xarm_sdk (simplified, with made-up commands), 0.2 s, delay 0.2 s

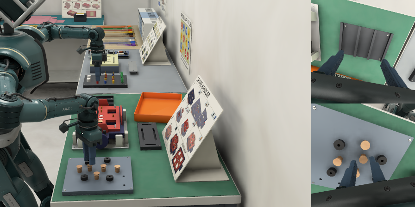R 337 -327 45, 0 0 -100, -50 86 0, 30. L 349 386 138, 2 0 -100, 2 100 0, 86. Base. Camera 427 -1732 763, 9 94 -34, 100 -9 2
right.set_servo_cartesian([336.7, -327.2, 45.3, -179.9, 0.0, -149.7])
right.set_gripper_position(229)
left.set_servo_cartesian([348.9, 385.8, 138.1, -179.9, 0.9, 178.9])
left.set_gripper_position(661)
base.move(0.0, 0.0, 0.0)

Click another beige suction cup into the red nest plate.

right.set_servo_cartesian([337.0, -326.2, 26.0, -180.2, -0.1, -149.7])
left.set_servo_cartesian([349.0, 385.7, 138.0, -179.9, 0.8, 178.9])
base.move(-0.1, -0.1, 0.0)
